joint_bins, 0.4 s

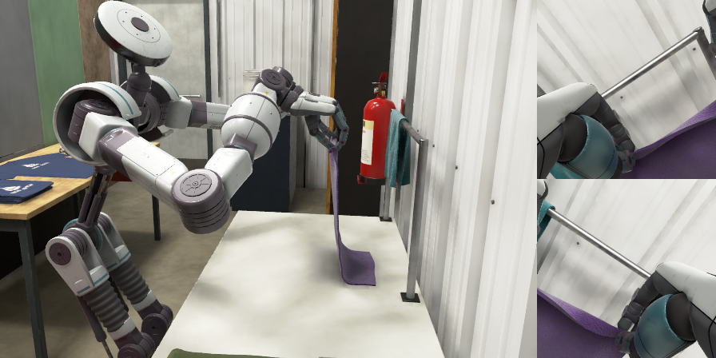R joints 91 36 -51 123 31 -98 59, 725 -77 1233, 37 1 -93, 93 2 37, 0, tips 23 52 151, 29 73 154, 6 70 153. L joints 95 44 -56 125 36 -94 63, 721 120 1231, 36 1 -93, -93 -1 -36, 0, tips 21 -54 151, 28 -72 154, 5 -66 152. Torso joints 488. Base. Camera 739 -1475 1502, -14 96 -26, 99 15 0

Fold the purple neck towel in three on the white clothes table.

128 128 128 129 128 127 128 0 128 128 128 128 128 128 128 128 128 128 128 128 129 128 128 128 0 128 128 128 128 128 128 128 128 128 128 128 128 128
